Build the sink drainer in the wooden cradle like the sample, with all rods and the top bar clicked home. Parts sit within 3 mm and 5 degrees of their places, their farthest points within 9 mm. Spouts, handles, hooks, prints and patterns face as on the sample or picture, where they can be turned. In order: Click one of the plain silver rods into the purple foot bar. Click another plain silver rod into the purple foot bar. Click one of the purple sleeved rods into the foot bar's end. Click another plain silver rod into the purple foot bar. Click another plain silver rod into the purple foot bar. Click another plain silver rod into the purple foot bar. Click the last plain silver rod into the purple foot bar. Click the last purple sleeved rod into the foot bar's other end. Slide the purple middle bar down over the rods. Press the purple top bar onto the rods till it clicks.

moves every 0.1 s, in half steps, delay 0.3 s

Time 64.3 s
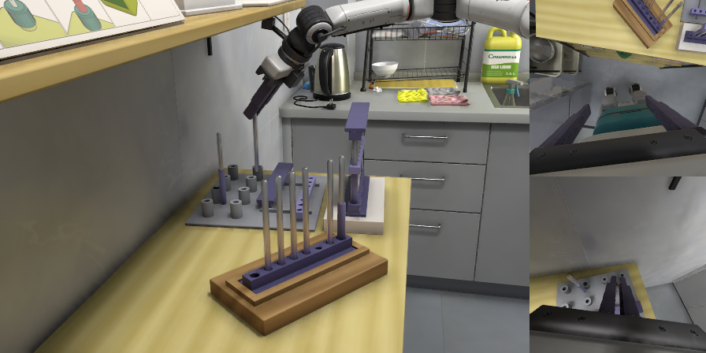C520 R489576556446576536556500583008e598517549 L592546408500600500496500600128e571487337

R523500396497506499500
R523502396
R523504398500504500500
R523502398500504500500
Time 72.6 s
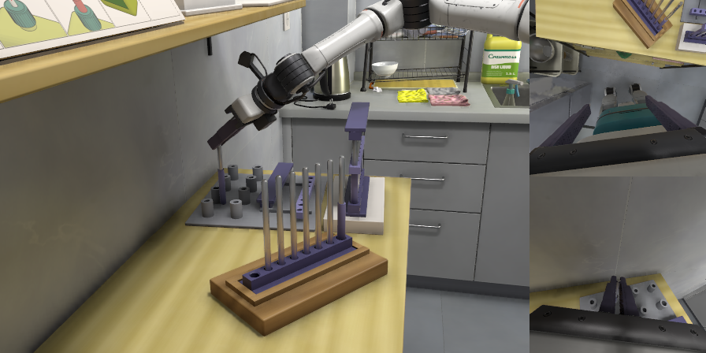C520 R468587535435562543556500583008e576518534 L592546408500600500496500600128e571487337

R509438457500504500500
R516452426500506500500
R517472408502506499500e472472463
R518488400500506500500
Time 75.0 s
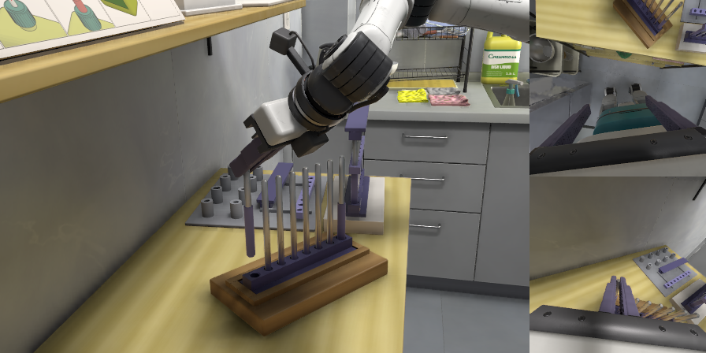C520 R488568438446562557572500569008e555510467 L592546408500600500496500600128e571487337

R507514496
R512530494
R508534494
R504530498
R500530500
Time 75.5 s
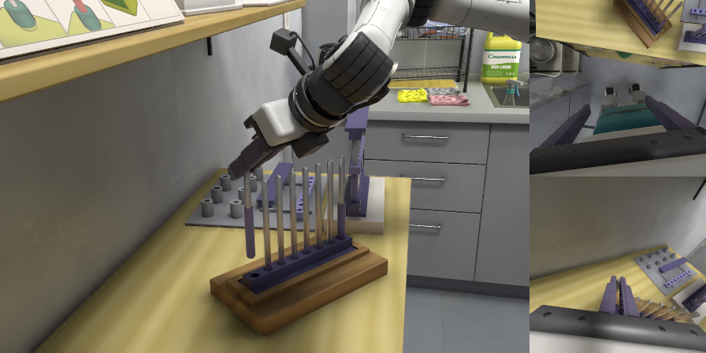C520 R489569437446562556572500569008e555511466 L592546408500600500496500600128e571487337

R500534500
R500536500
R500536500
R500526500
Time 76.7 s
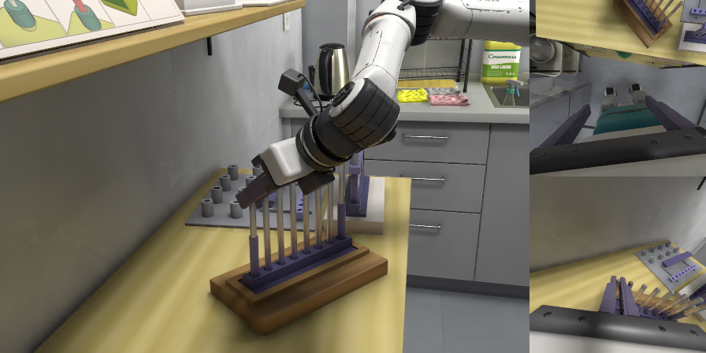C520 R490580436445561557572501569008e554517464 L593546408500600500496500600128e571487337

hold
hold
hold
R500496500
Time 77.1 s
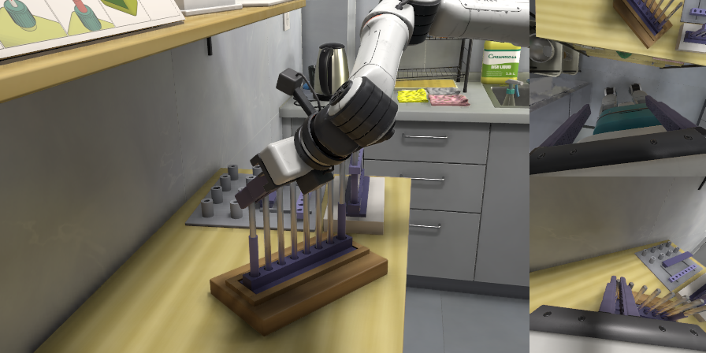C520 R490580436446562557572500569016e554517464 L592546408500600500496500600128e571487337

R500476500
R501454502497500499500
R505444513496504497500
R509448531495508494517
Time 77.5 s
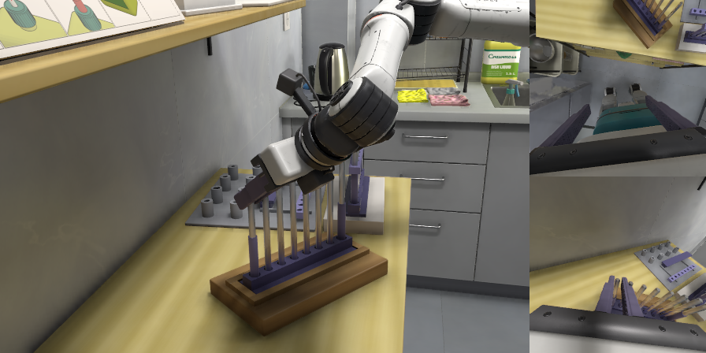C520 R490580436446562557572500569016e554516464 L592546408500600500496500600128e571487337

R518480556488516490500
R527516578482524487500
R531538590480526483500
R531542590478526484500
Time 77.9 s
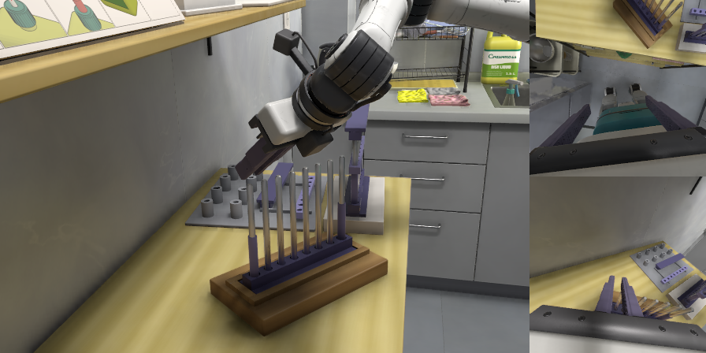C520 R491569441450566557575500566018e554510469 L592546408500600500496500600128e571487337

R529542586477526487500
R529540586477526487500
R528540585477526487500
R528538585477526490500
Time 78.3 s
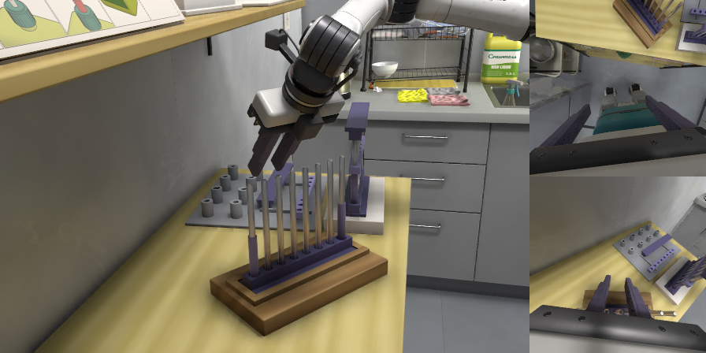C520 R498576460469579553586500550033e554511487 L592546408500600500496500600128e571487337

R526538585476526492500
R525536584476526492500
R523534583476526492500
R520534582474526493500
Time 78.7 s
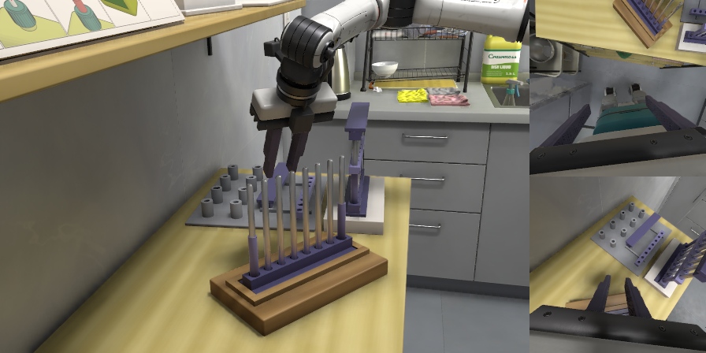C520 R504585479485589542595500533033e558515507 L592546408500600500496500600128e571487337

R517530581473526496500
R516528582474524498500
R513526581475524499500
R511526582475524499500
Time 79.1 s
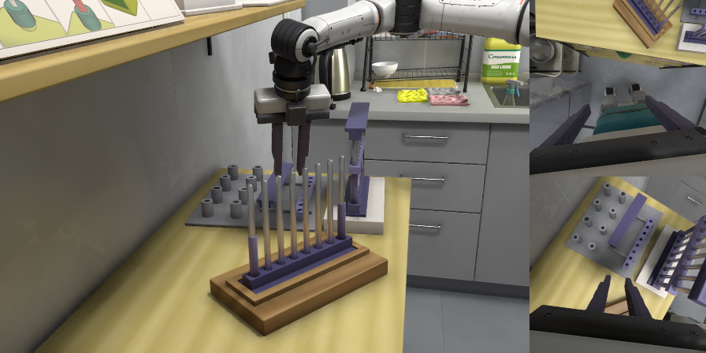C520 R509593497496597526599500513033e568520525 L592546408500600500496500600128e571487337

R509526583473524500500
R511528582474524502500
R515530576479520502500
R515530564486516503500
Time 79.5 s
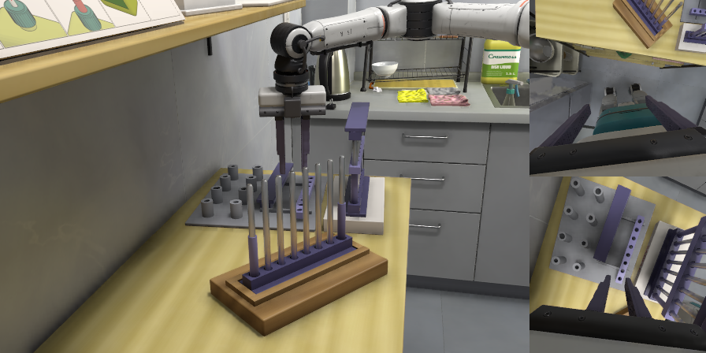C520 R512598515500600506600500495033e580524538 L592546408500600500496500600128e571487337

R514528545492510502500
R512522528496504500500
R510516515498502501500
R507510510
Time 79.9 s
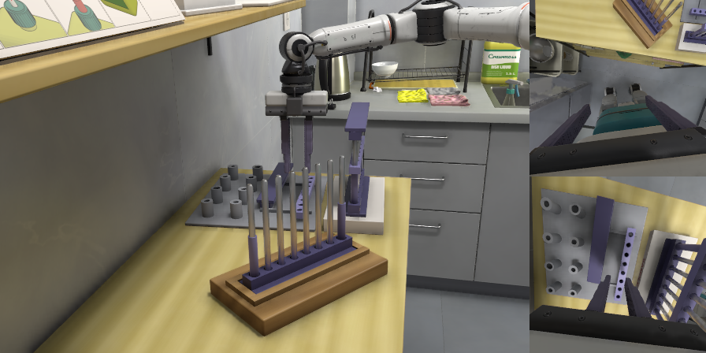C520 R515605530498600492598500481033e589528545 L592546408500600500496500600128e571487337

R505506504
hold
hold
hold
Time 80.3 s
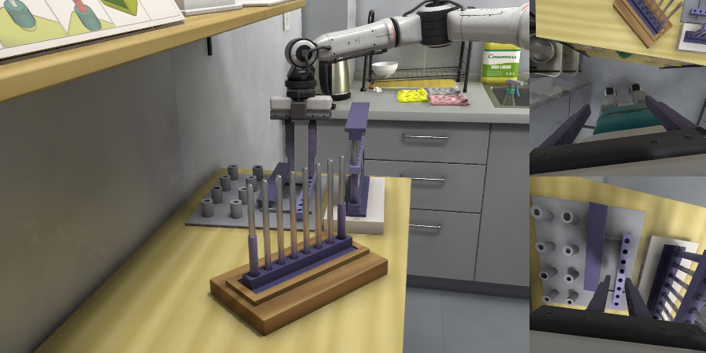C520 R517608533498600490598500479033e592529547 L592546408500600500496500600128e571487337

R507516501e504494503
R513532500e506500503
R512546501
R507552501
R504544500
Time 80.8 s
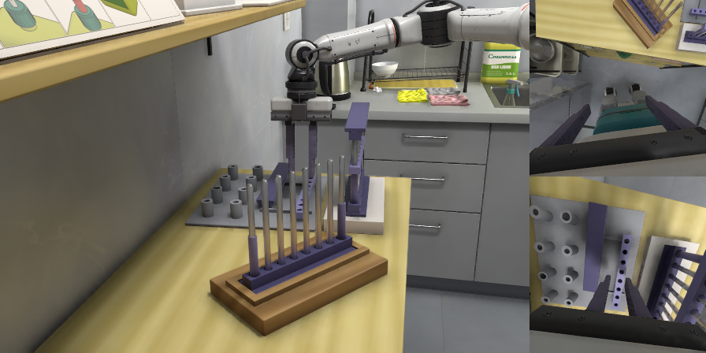C520 R517609533498600491598500479033e593529547 L592546408500600500496500600128e571487337

R502530499
R500514500
hold
hold
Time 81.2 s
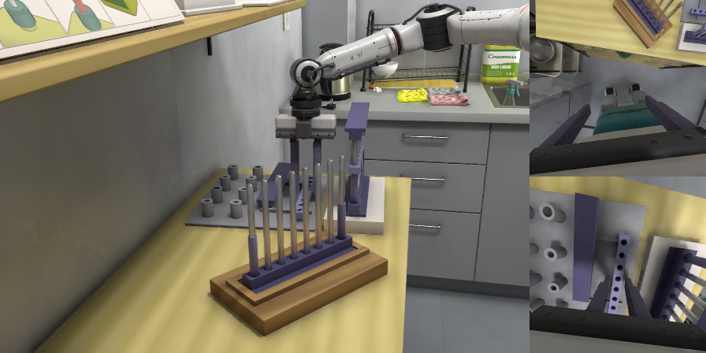C520 R519619534498600491598500479033e593532547 L592546408500600500496500600128e571487337

R500500500500500500467
hold
hold
hold
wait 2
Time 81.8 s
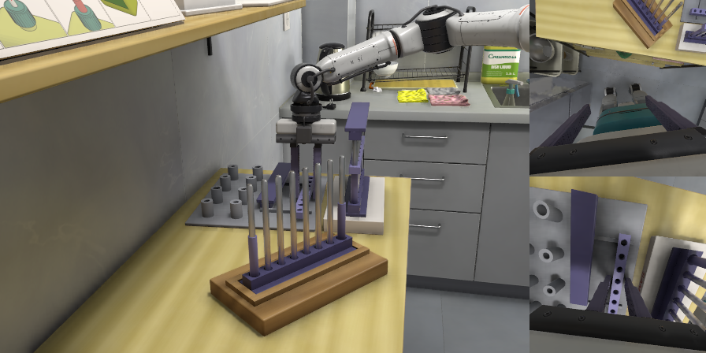C520 R519621534498600491598500479033e592532546 L592546408500600500496500600128e571487337

R500490500
R500474500
R497456495
R493440486497502499500
R485432467497508499500
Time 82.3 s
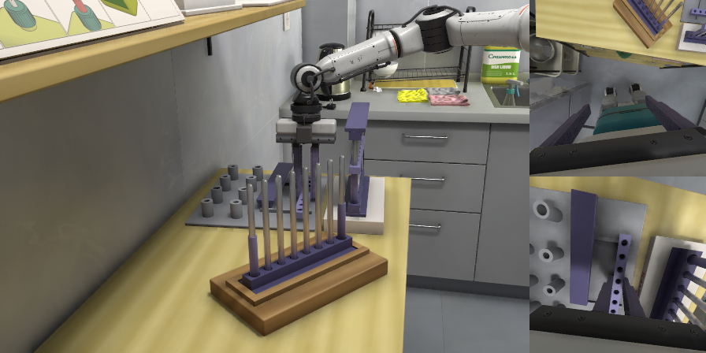C520 R519621534498600491598500479021e593532547 L592546408500600500496500600128e571487337

R473436440496514500500
R465446419495518503500
R465454410495522503500
R472458407496522500500e466482477 Le500500500
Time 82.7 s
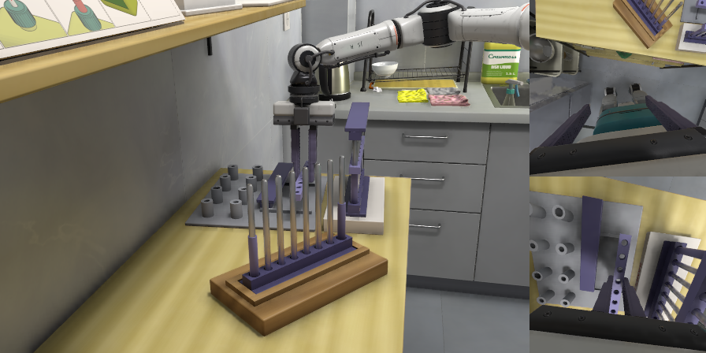C520 R518609530498599489597500477021e593529547 L592546408500600500496500600128e571487337

R478456406496522500500
R488456407498522501500
R495454408498524501500
R500454405500524500500
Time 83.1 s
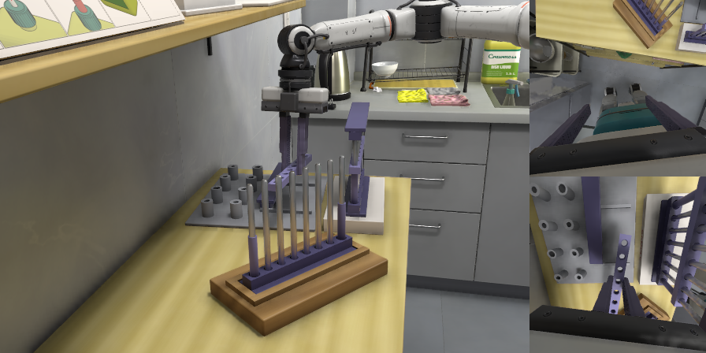C520 R511598511495599487593500462021e586526543 L592546408500600500496500600128e571487337

R503454406500524500500
R505456405501524497500
R505456405501522497500e458470454
R506458407501522497500e457466448
